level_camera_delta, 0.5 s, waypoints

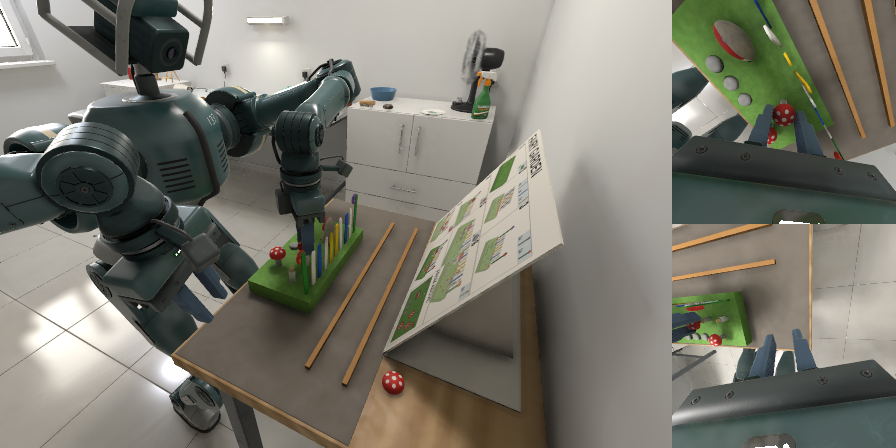R -162 303 286, 20 96 19, -29 24 -93, 24. L -56 349 481, 0 100 0, 33 0 -94, 31. Base. Camera 432, 0 54 84, 100 0 0

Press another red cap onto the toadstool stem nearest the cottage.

R500500500 L500509501500500500469
